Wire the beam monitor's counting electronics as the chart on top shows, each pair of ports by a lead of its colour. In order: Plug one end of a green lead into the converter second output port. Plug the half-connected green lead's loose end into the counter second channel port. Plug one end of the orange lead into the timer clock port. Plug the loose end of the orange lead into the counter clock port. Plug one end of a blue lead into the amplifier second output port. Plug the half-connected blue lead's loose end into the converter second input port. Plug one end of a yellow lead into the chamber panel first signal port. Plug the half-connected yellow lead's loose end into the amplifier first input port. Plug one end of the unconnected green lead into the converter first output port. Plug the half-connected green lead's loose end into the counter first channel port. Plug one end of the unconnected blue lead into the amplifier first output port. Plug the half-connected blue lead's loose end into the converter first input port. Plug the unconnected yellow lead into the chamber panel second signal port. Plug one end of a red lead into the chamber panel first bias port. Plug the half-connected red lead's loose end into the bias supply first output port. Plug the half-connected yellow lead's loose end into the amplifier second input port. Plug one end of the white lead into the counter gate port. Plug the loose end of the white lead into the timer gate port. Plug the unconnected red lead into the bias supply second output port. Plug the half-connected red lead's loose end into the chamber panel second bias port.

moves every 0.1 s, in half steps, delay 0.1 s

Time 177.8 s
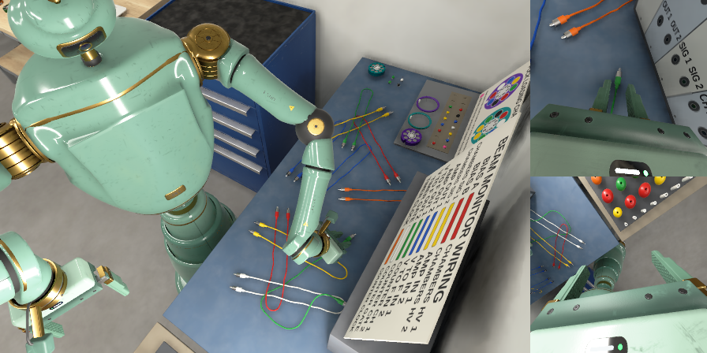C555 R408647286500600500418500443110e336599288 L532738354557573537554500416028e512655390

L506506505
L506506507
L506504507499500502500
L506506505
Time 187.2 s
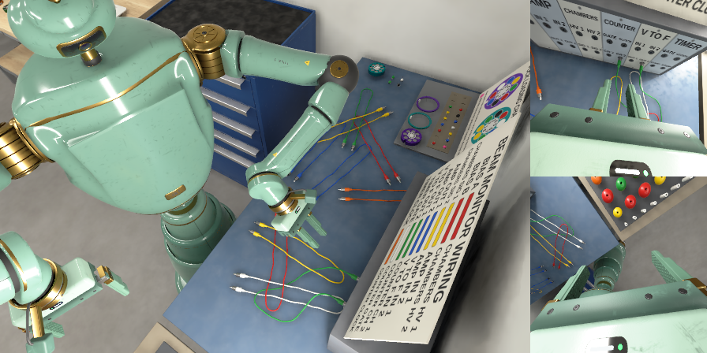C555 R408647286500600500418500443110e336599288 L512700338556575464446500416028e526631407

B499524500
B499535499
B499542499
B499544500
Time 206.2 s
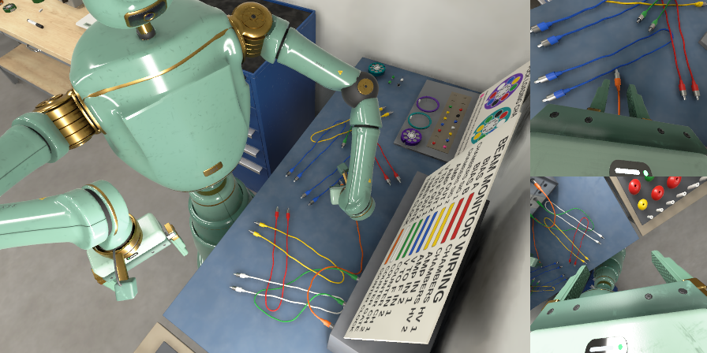C555 R433647303500600500418500443110e360599306 L536738399498573568600499504032e543655419

L498504510499502502503
L498504510498502499500
L500504509498502499495
L499504511
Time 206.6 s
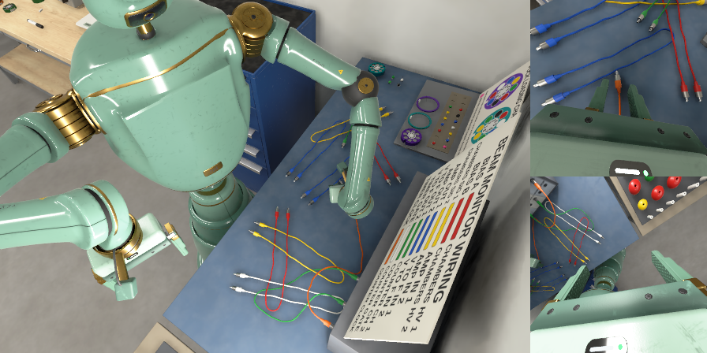C555 R433647303500600500418500443110e360599306 L536738401499574567600500502031e543655421

L498504510
L498504510500502500500
L500506509
L501508507
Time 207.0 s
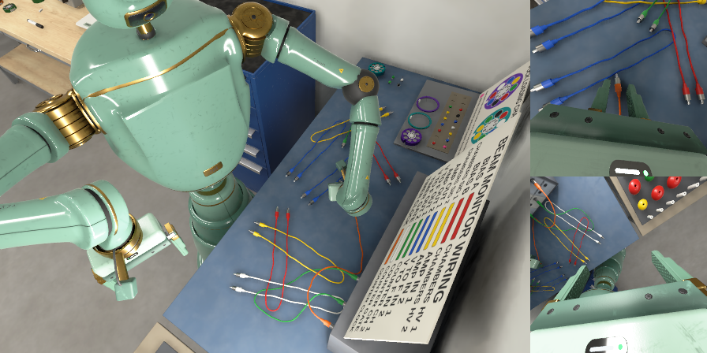C555 R433647303500600500418500443110e360599306 L536739403499574567600500501030e543656423

L499508506498500499503
L498510504
L499510502500500500497
L499508502
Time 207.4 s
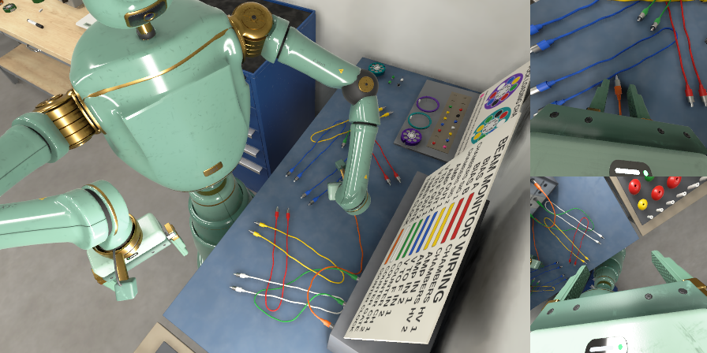C555 R433647303500600500418500443110e360599306 L536742404499574567600500501032e543657423

L499508502
L500508500
L500500500
hold
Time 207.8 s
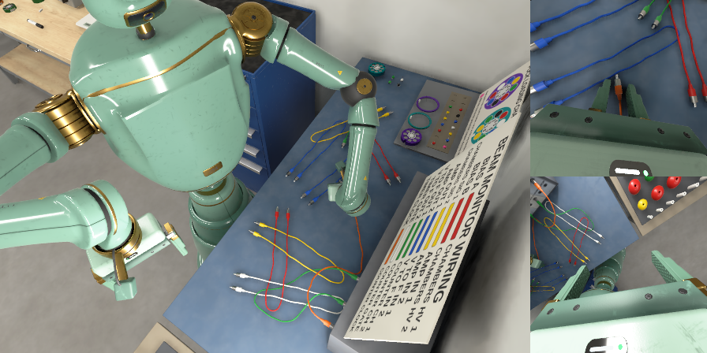C555 R433647304500600500418500443110e360599306 L536743404499574567600500501029e543658423

hold
hold
hold
hold
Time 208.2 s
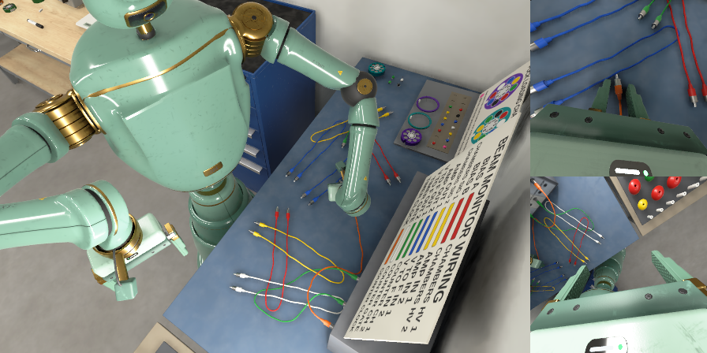C555 R433647303500600500418500443110e360599306 L536743404499574567600500501029e543658423

L500500500500500500471
hold
hold
hold
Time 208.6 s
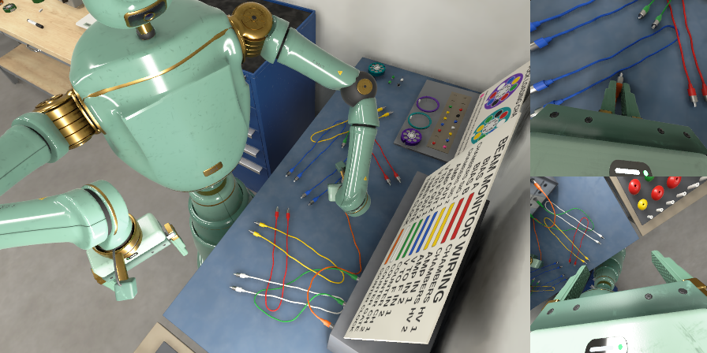C555 R433647303500600500418500443110e360599306 L536743404499574567600500501011e543658423

hold
hold
L500496476498506499500
L500492449498512499500
L501476436500514500500
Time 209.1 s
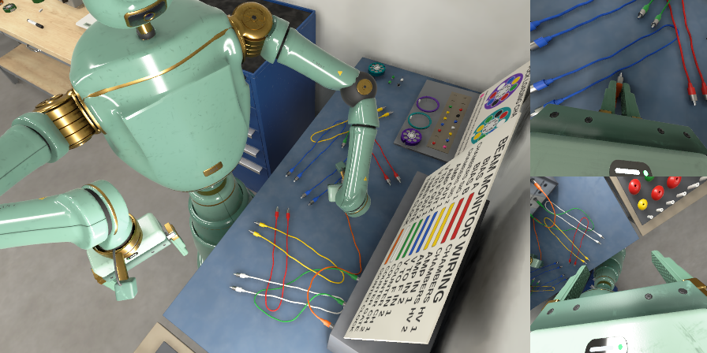C555 R433647304500600500418500443110e360599306 L536742400501575567600500498011e541658419

L501460436500516500500
L497450450500522500500
L494448462500528500500
L492458465500534500500
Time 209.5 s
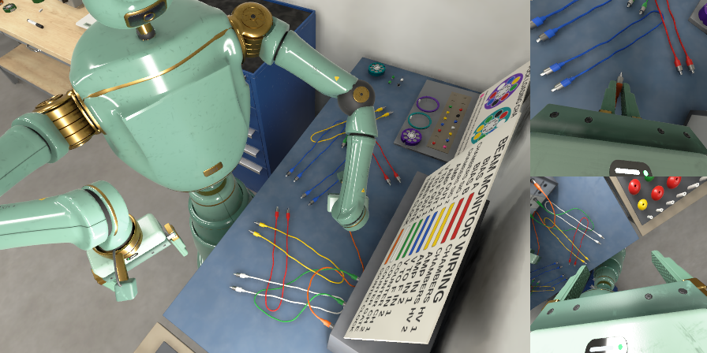C555 R433647303500600500418500443110e360599306 L536734388511575566599500483011e540653411

L493472463500536500500
L492480461501538498500
L492482461501538498500
L492484461500538500500
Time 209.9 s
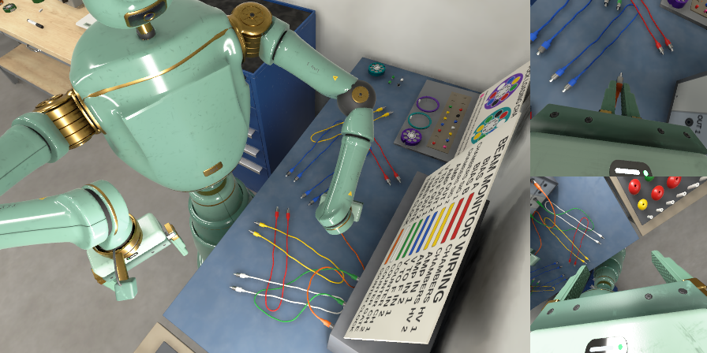C555 R433647303500600500418500443110e360599306 L534728380529575560590500457011e537651405

L494484462500538500500
L493484463500538500500
L491484463500536500500
L492484461500536500500
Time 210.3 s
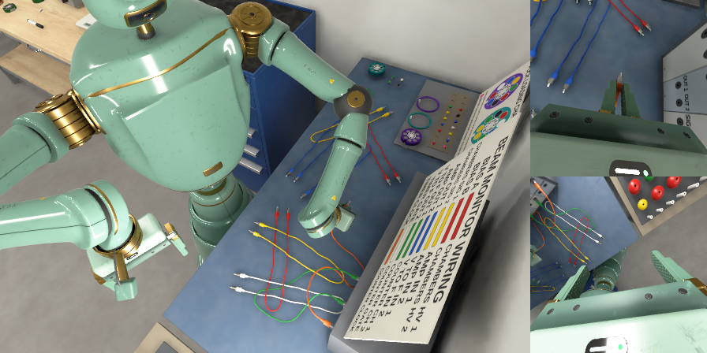C555 R433647303500600500418500443110e360599306 L533724371545575549574500433011e535650401

L492484461500538500500
L491484463500538500500
L491484463500538500500e495508497
L492484461500538500500
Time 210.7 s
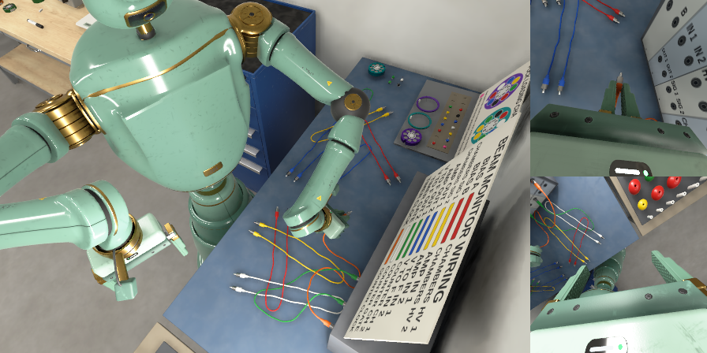C555 R433647303500600500418500443110e360599306 L531721363557575535552500415011e533650400

L493486463500538500500
L491484463500538500500
L491484463500536500500
L491484463500538500500
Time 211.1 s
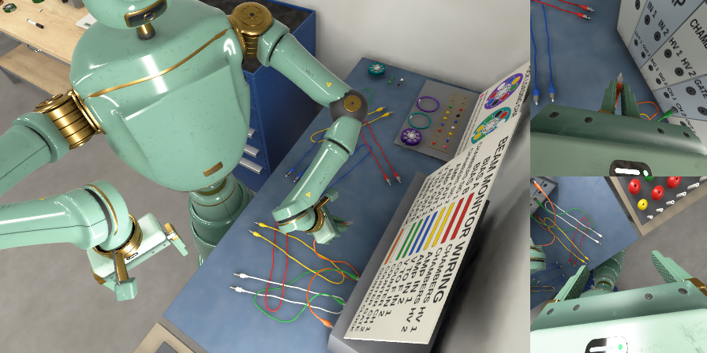C555 R433647303500600500418500443110e360599306 L530717354564575518526500403011e533651399

L491486463500538500500
L491486463500538500500
L491484463500538500500
L491484463498538499500
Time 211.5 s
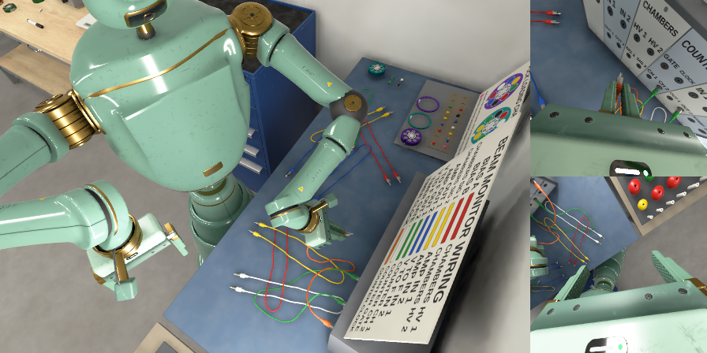C555 R433647303500600500418500443110e360599306 L528714346567575499498501400011e533651400

L491484463498538499500
L491486463500538500500
L492488461500538500500
L495490460500538500500
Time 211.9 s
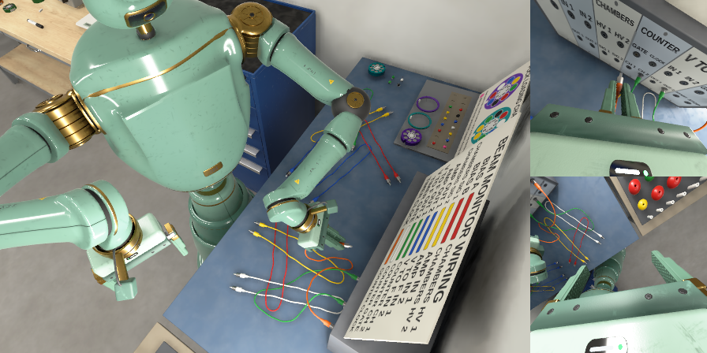C555 R433647303500600500418500443110e360599306 L526711337564574480470501405011e535650401

L500496462499538502500
L510512465499532502500
L521526470498522499500
L517522482498512499500
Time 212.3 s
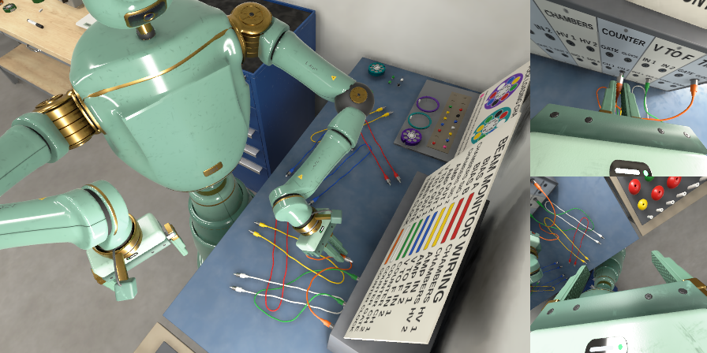C555 R433647303500600500418500443110e360599306 L527712329557575465447500415011e536649403

L508512493
hold
L501500503
hold
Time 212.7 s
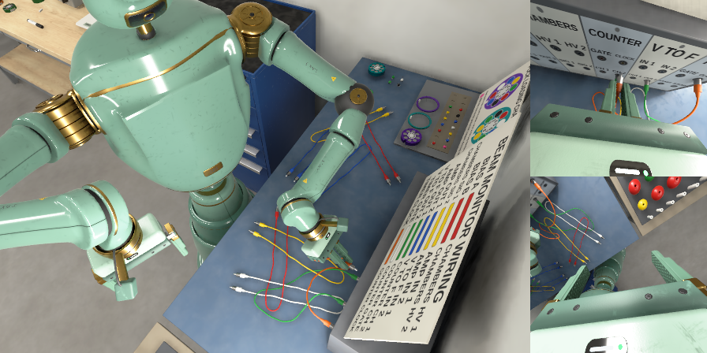C555 R433647303500600500418500443110e360599306 L529715327556574463444500417011e536650403

hold
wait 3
L500500500500502500500
hold
hold
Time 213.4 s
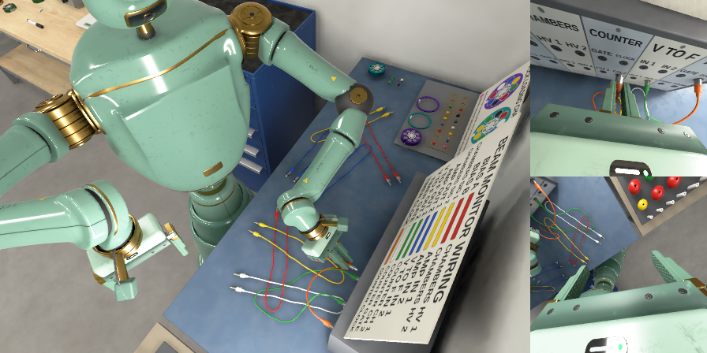C555 R433647303500600500418500443110e360599306 L529715327555574462444500417011e537649404

hold
L507494494500498500500
L515490487
L515492487
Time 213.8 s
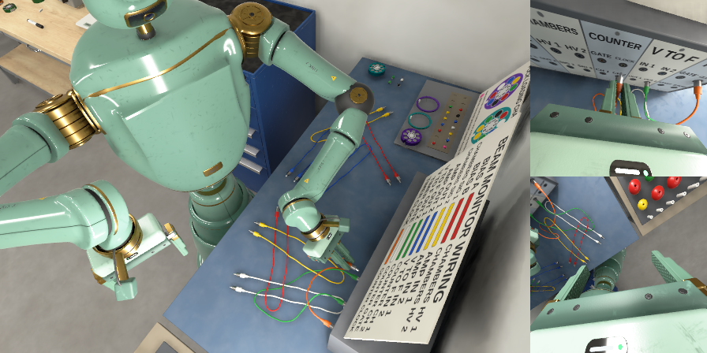C555 R433647303500600500418500443110e360599306 L531714326556574463445500417011e537649403

L511496492
L509498495
L509500495
L511500492
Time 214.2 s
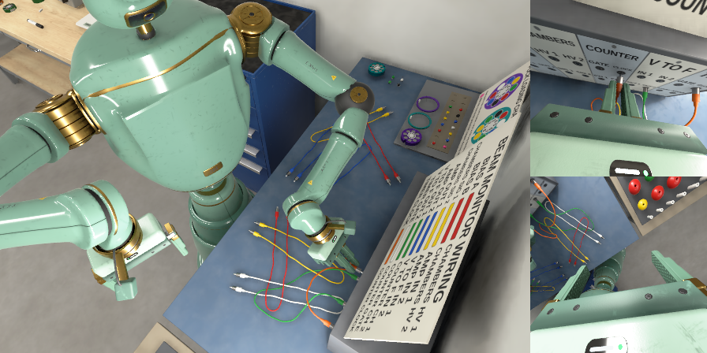C555 R433647304500600500418500443110e360599306 L533714324556574463445500417011e536648403

L513500491
L516498490
L516498490
L516498490
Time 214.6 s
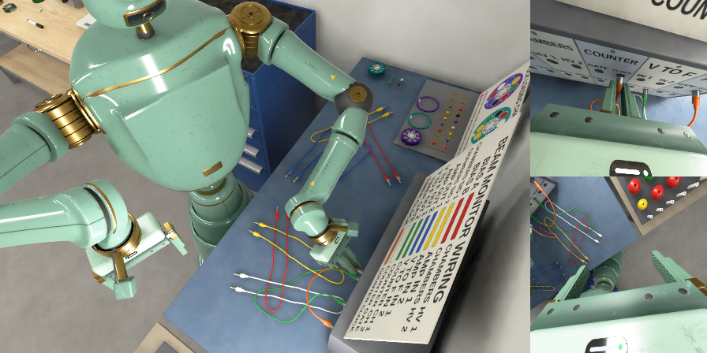C555 R433647304500600500418500443110e360599306 L534714323555575463444500417011e536648403

L513498491
hold
hold
hold
L506498496
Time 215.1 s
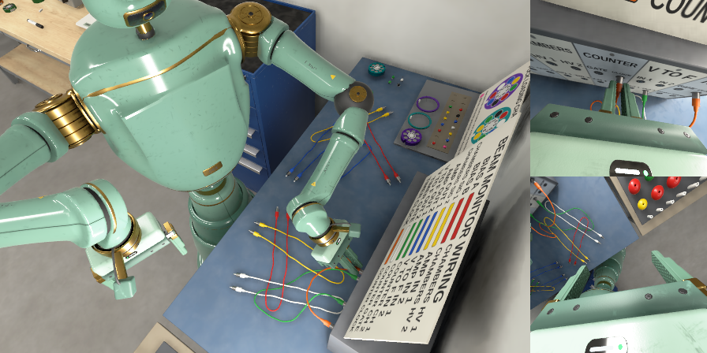C555 R433647304500600500418500443110e360599306 L535714323555575464445500417011e536648402

L500498500499500497517
hold
L500498500498500499500
L499498502
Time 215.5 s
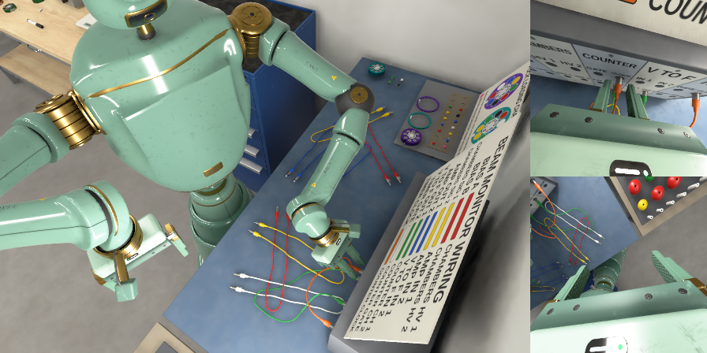C555 R433647303500600500418500443110e360599306 L535714323555575464445500417028e536648402

L496496505
L486482511500494500500
L475464519500486500500
L471462528500474500500
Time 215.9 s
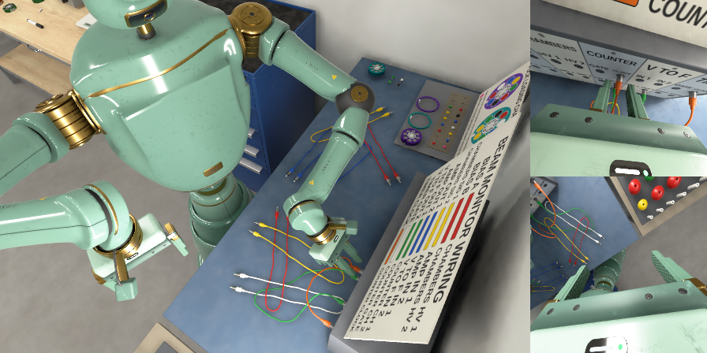C555 R433647303500600500418500443110e360599306 L532710325557575466449500414028e537647402

L473468534500466500500
L478480532500464500500
L484488530501462498500
L487494532501460498500
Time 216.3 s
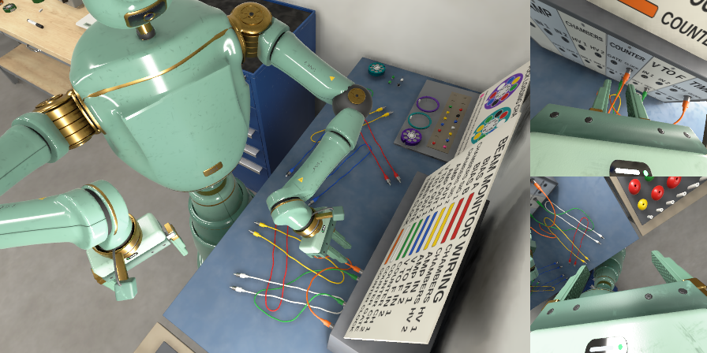C555 R433647303500600500418500443110e360599306 L527705332564575481472500404028e533648398

L487496532500460500500e481494475
L490498531500460500500e481486474
L493500530501460498500
L491500529501462498500
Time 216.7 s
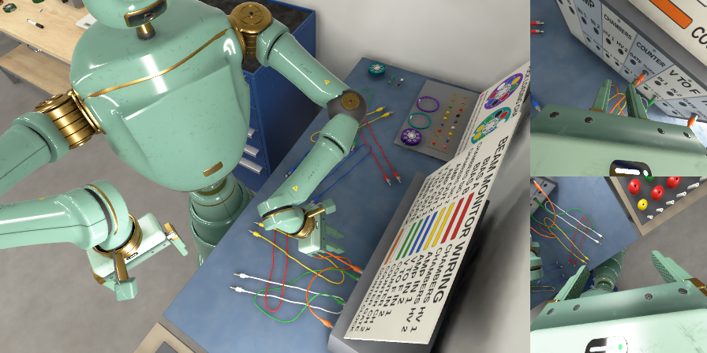C555 R433647303500600500418500443110e360599306 L525705338567574498497499400028e531646395

L491500529500462500500
L493500530500462500500
L491500529500460500500
L491502529500462500500
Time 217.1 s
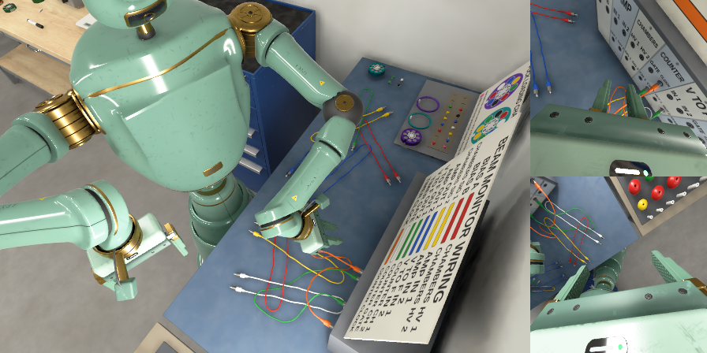C555 R433647303500600500418500443110e360599306 L523705345564574519529500404028e527642389

L492500527500462500500
L491500529500462500500
L491500529500462500500
L492500527500462500500
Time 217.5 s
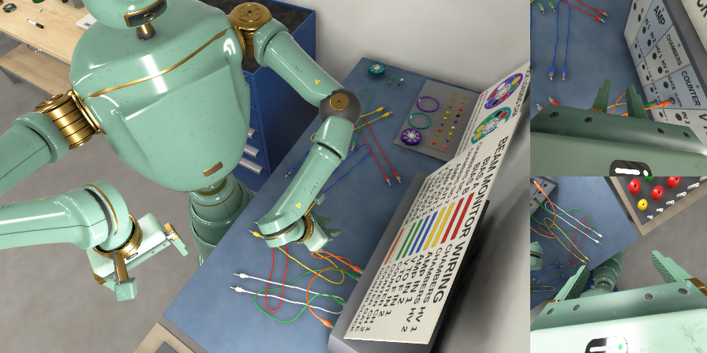C555 R433647303500600500418500443110e360599306 L521706351556574537555499416028e525637387

L492500527500462500500
L490502526500464500500
L492502527499462502500
L492502527499462502500
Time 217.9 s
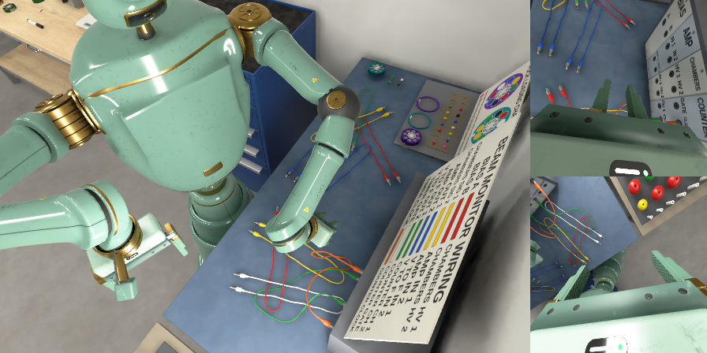C555 R433647303500600500418500443110e360599306 L519706356544574551576500435028e525635386

L493504525500462500500
L493504525500462500500
L493504525500462500500
L493504523500464500500
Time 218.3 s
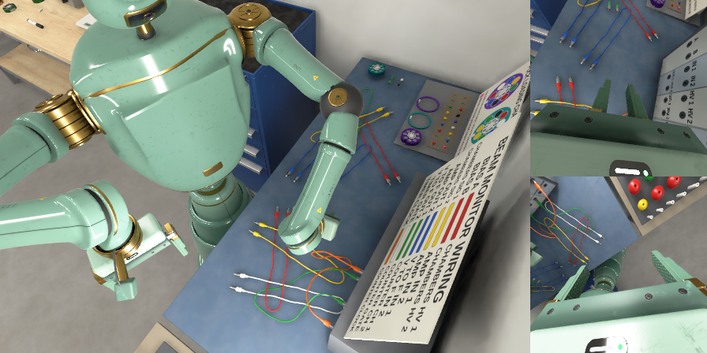C555 R433647303500600500418500443110e360599306 L517707362527574561592499460028e527633387

L493506523500464500500
L495506524500462500500
L495506524499462502500
L493506523499462502500
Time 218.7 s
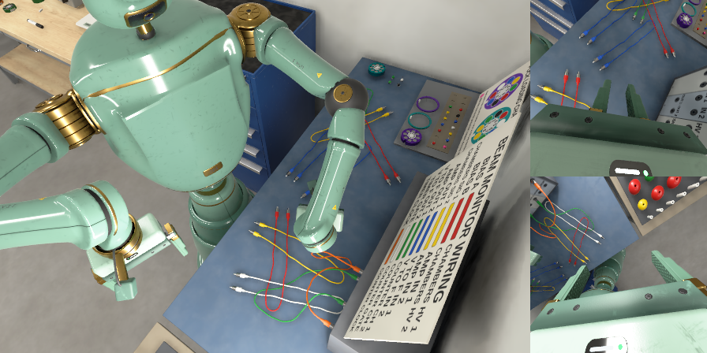C555 R433647303500600500418500443110e360599306 L516708367509574566599500487028e530633390

L493506523500462500500
L496508522500462500500
L497508521500464500500
L497508521500464500500
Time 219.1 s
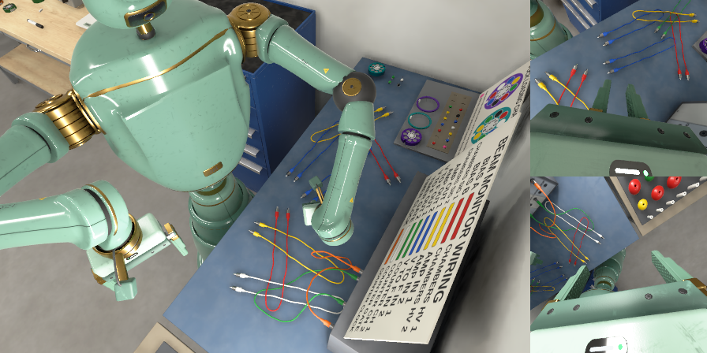C555 R433647303500600500418500443110e360599306 L515710371490574567599499515028e535633395

L497508521499462502500
L497510521499462502500
L498510519500462500500e526512539
L498510519500462500500
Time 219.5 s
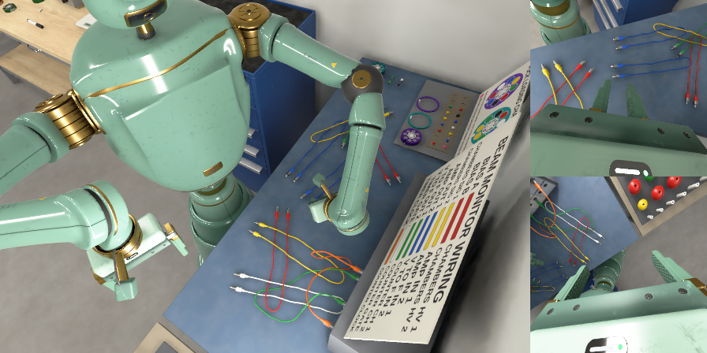C555 R433647303500600500418500443110e360599306 L514712375472574561591500542028e540635403

L500510520500462500500
L500510520500462500500
L500510518499464502500
L500512518499464502500
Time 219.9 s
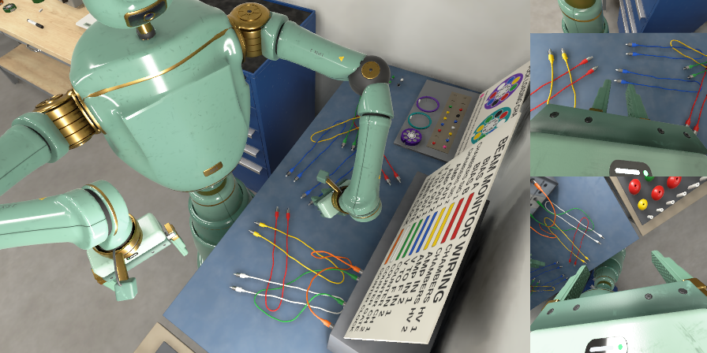C555 R433647303500600500418500443110e360599306 L514714379456574551575500566028e546636412

L500512518500462500500
L501512516500462500500
L501512516500462500500
L501512516500462500500
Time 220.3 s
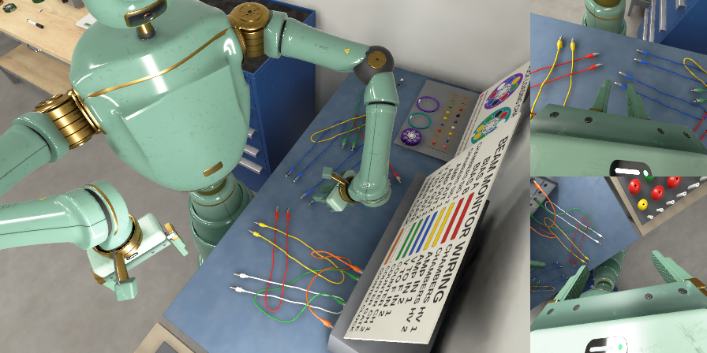C555 R433647303500600500418500443110e360599306 L514717383443574536553499585028e550638423

L503512517497462501500
L504514515497462501500
L504514515500464500500
L502512514500464500500
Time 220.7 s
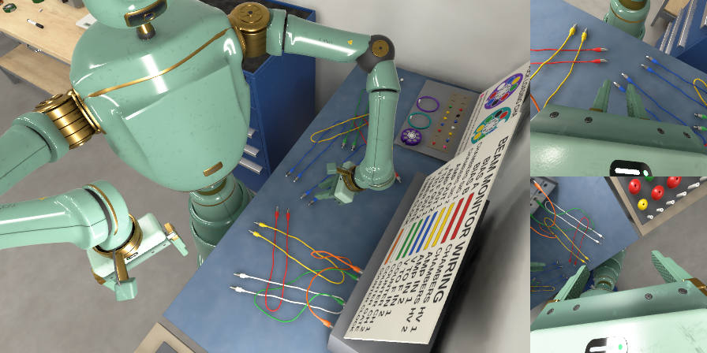C555 R433647303500600500418500443110e360599306 L515720385436574521531500595028e552638432

L504512515500462500500
L503514517500462500500
L504514515498462499500
L504514515498462499500
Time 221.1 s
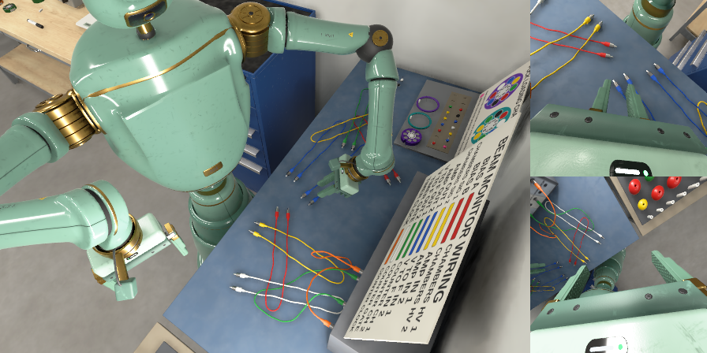C555 R433647303500600500418500443110e360599306 L515723388432574502503499600028e553639443

L504512515499464502500
L504514515499464502500
L504514515500462500500
L504516515498462499500
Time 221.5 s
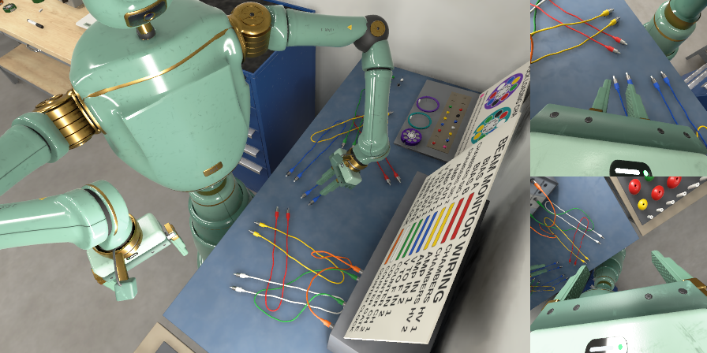C555 R433647303500600500418500443110e360599306 L516726392435573481472499596028e552639457

L504518515498462499500e495494539
L502520514500464500500
L501522512500464500500
L497532507500470500500
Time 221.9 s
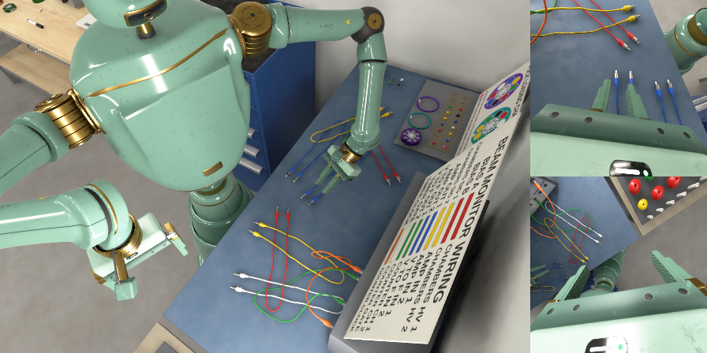C555 R433647303500600500418500443110e360599306 L517731394443573463446500584028e551639464

L493538501498476499500
L495530497498486499500
L496516498
hold
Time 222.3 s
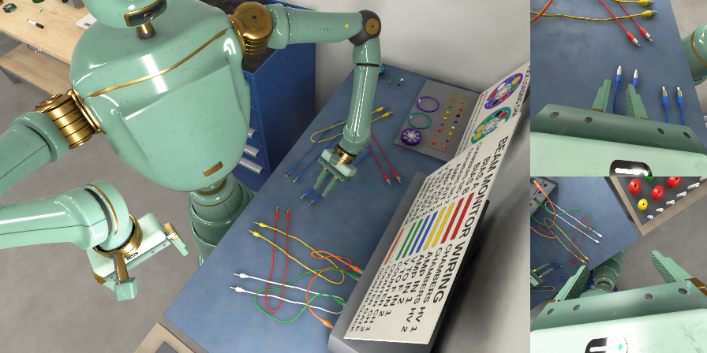C555 R433647303500600500418500443110e360599306 L516737394447573457436500577028e550642464

hold
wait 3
L497502496
L494504495501498498500
L492504494
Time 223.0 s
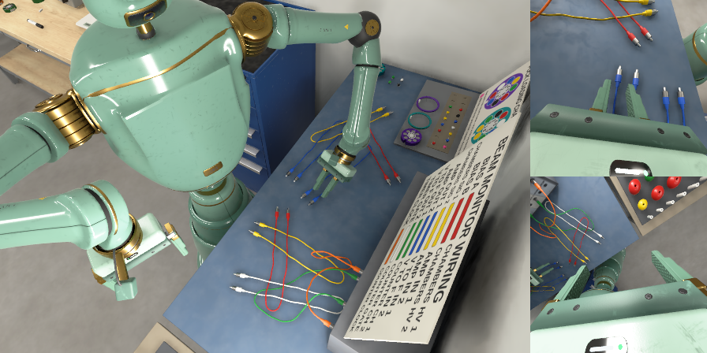C555 R433647303500600500418500443110e360599306 L516738394448573457436500577028e550643463

L494504495500498500500
L494504495500498500500
L494504495
L492504494501498498500
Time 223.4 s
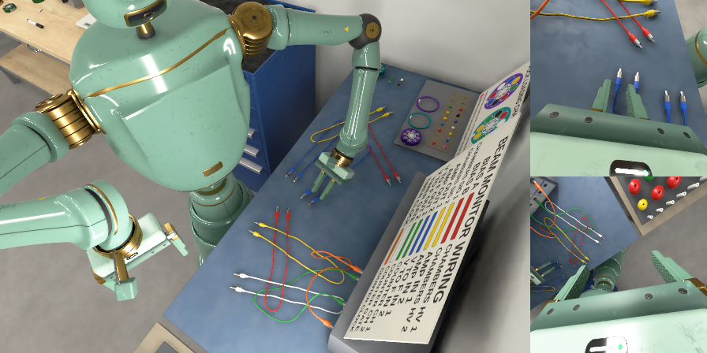C555 R433647303500600500418500443110e360599306 L514739392449574456435500576028e550644462

L492506494
L493504492500498500500
L494504495
L494506495
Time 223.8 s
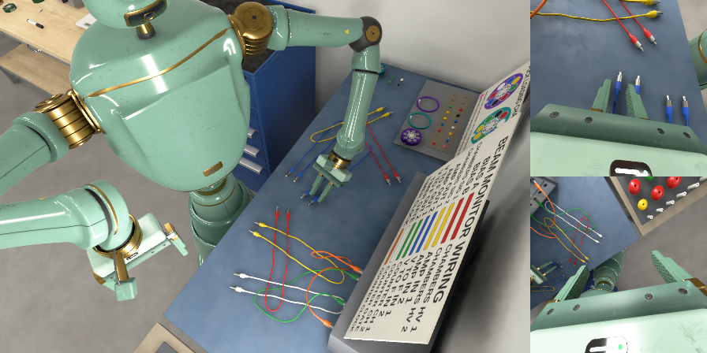C555 R433647303500600500418500443110e360599306 L513740391449574456434500575028e550644460

L494506495
L494506495
L495506497
L496508498
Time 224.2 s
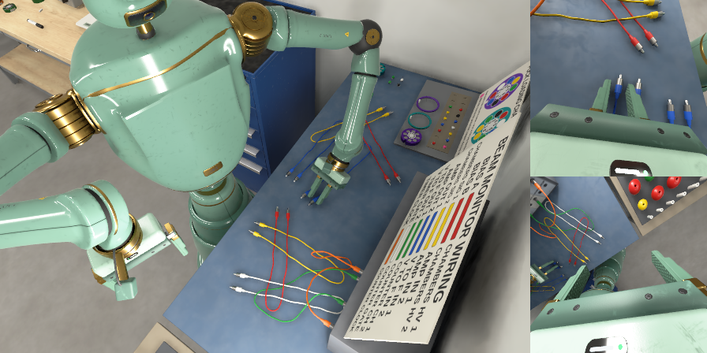C555 R433647303500600500418500443110e360599306 L511741390449574456434500575028e550646459

L496508498
L500500500
L498500499
hold
